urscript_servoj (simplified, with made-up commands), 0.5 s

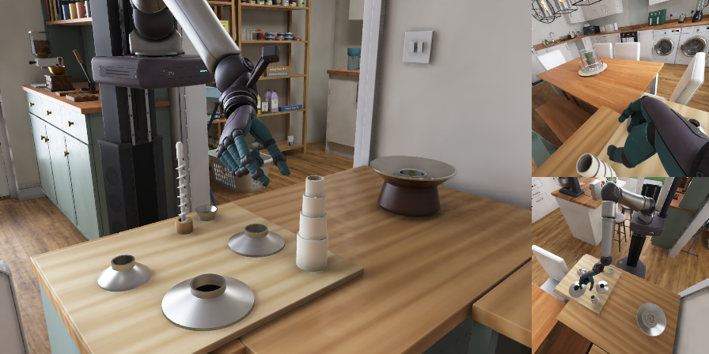R joints 41 65 28 86 42 -38 8, 692 -285 188, 70 6 -71, 9 -100 0, 29, tips 15 17 124, 15 77 125, 6 44 75, -10 40 67, -21 39 60. Torso joints 862. Camera 1086 -808 393, -59 75 -31, 79 62 0
servoj([0.7195, 1.1431, 0.4964, 1.4931, 0.7335, -0.6648, 0.1443])
rq_move(179)
set_thumb([0.015, 0.017, 0.124])
set_index([0.015, 0.077, 0.125])
set_middle([0.006, 0.044, 0.075])
set_ring([-0.010, 0.040, 0.067])
set_little([-0.021, 0.039, 0.060])
set_torso([0.862])

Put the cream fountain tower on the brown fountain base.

servoj([0.6695, 1.1124, 0.5341, 1.5658, 0.7824, -0.7564, 0.1484])
set_ring([-0.010, 0.040, 0.066])
